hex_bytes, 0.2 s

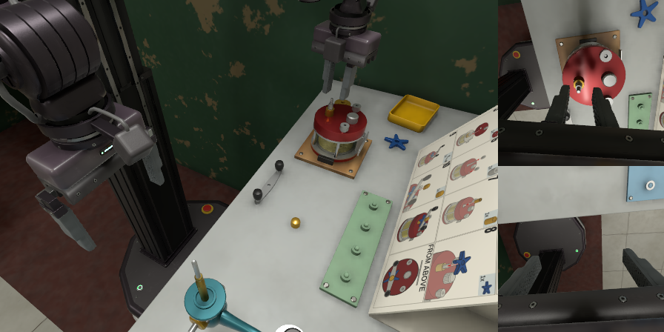R -172 311 251, 0 100 0, -51 0 -86, 110. L 168 334 560, 0 100 0, 73 0 -69, 30. Base. Camera 489, -2 70 72, 100 3 0

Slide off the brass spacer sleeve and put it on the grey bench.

8008008008008008000007E67EB8E07F280B7BBBAD800800800
